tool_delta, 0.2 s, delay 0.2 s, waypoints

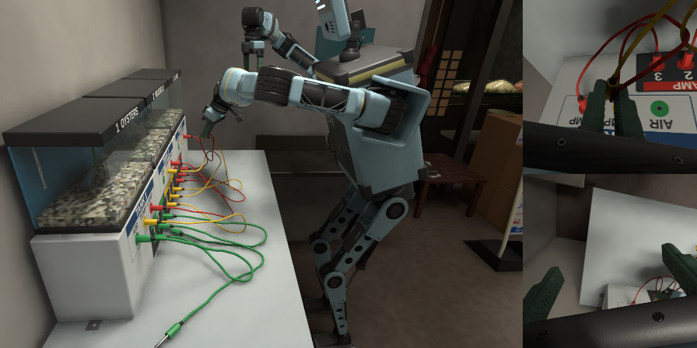R -31 168 1377, 2 100 0, 48 -1 -88, 110. L -207 379 1161, -47 87 16, -32 0 -95, 11. Base. Camera 545, 1 42 91, 100 -3 0

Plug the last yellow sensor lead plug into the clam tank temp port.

R501500500 L479508512482499470489 B500500500
